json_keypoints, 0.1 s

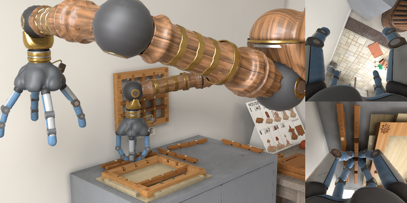R 805 -15 23, 5 -1 -100, -61 79 -4, 21, tips 0 -20 179, 21 1 179, 1 20 179, -20 -1 179. L 627 535 305, 7 -2 -100, -42 -91 -1, 195, tips 0 110 179, 110 0 179, 0 -110 179, -110 0 179. Base. Camera -326 1216 600, 62 -75 -20, -77 -63 -2
{"right": {"points": [798.7, -14.2, 143.0, 817.3, -31.1, 23.9, 792.5, 1.0, 22.4], "thumb": [0.0, -20.4, 178.7], "index": [20.7, 0.7, 178.5], "middle": [0.7, 19.8, 178.8], "ring": [-19.8, -1.0, 178.5]}, "left": {"points": [619.0, 537.6, 425.1, 582.3, 437.1, 304.5, 672.1, 632.9, 306.4], "thumb": [0.0, 109.7, 178.8], "index": [109.8, 0.0, 178.8], "middle": [0.0, -109.8, 178.8], "ring": [-109.8, 0.0, 178.8]}, "base": [0.0, 0.0, 0.000]}

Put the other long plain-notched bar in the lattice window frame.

{"right": {"points": [798.3, -14.6, 151.4, 812.0, -25.2, 32.0, 797.0, -5.8, 31.1], "thumb": [0.0, -15.5, 176.6], "index": [13.3, -0.6, 175.7], "middle": [-0.4, 12.1, 175.3], "ring": [-12.9, 0.4, 175.1]}, "left": {"points": [618.9, 537.2, 425.2, 582.3, 436.9, 304.5, 672.0, 632.7, 306.6]}}
